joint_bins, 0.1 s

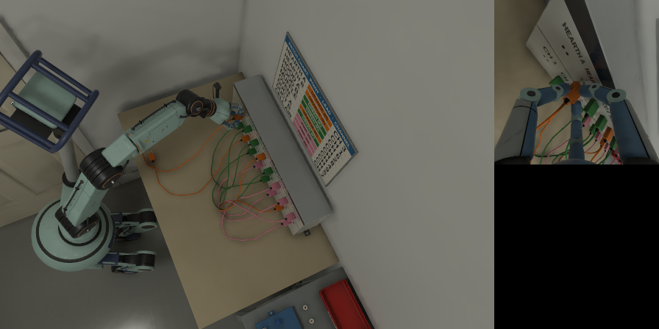R joints -41 12 71 -32 48 88, 589 349 164, 66 20 -72, 64 -65 40, 21, tips 0 -20 145, 11 6 143, -20 11 146. Torso joints 5. Base. Camera 496 -347 1478, 9 35 -93, 100 -4 8

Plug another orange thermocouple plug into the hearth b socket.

128 128 128 128 128 128 10 128 128 128 128 128 128 128 128 128 128 128 128 128
